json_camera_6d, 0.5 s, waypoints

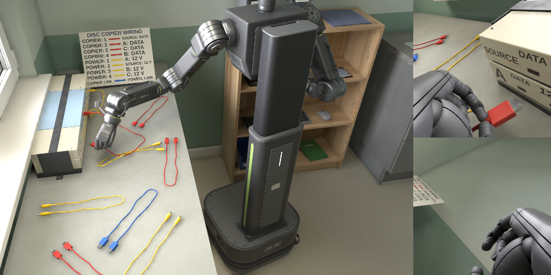R 188 -364 1845, -61 0 79, -52 -76 -40, 12, tips 14 22 90, 14 57 91, 5 36 62, -8 33 56, -18 33 50. L -422 41 1449, -33 70 63, 15 -62 77, 0, tips 15 -30 91, 16 -43 92, 6 -38 53, -8 -36 47, -18 -35 43. Base. Camera 1783, 1 -79 -62
{"right": {"position": [0.188, -0.364, 1.845], "rotation": [-0.601, 0.652, -0.463, -0.517, -0.758, -0.397], "gripper": 0.012, "thumb": [0.014, 0.022, 0.090], "index": [0.014, 0.057, 0.091], "middle": [0.005, 0.036, 0.062], "ring": [-0.008, 0.033, 0.056], "little": [-0.018, 0.033, 0.050]}, "left": {"position": [-0.422, 0.041, 1.449], "rotation": [-0.932, -0.347, -0.100, 0.150, -0.623, 0.768], "gripper": 0.000, "thumb": [0.015, -0.030, 0.091], "index": [0.016, -0.043, 0.092], "middle": [0.006, -0.038, 0.053], "ring": [-0.008, -0.036, 0.047], "little": [-0.018, -0.035, 0.043]}, "base": [0.000, 0.000, 0.000]}

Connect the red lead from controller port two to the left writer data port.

{"right": {"position": [0.188, -0.364, 1.845], "rotation": [-0.600, 0.652, -0.463, -0.517, -0.758, -0.397], "gripper": 0.013, "thumb": [0.014, 0.022, 0.090], "index": [0.014, 0.057, 0.091], "middle": [0.005, 0.036, 0.063], "ring": [-0.008, 0.033, 0.056], "little": [-0.018, 0.033, 0.050]}, "left": {"position": [-0.431, 0.068, 1.456], "rotation": [-0.935, -0.132, -0.328, -0.175, -0.633, 0.754], "gripper": 0.000, "thumb": [0.017, -0.048, 0.079], "index": [0.020, -0.027, 0.079], "middle": [0.006, -0.038, 0.053], "ring": [-0.009, -0.036, 0.047], "little": [-0.018, -0.035, 0.043]}, "base": [0.000, 0.000, 0.000]}
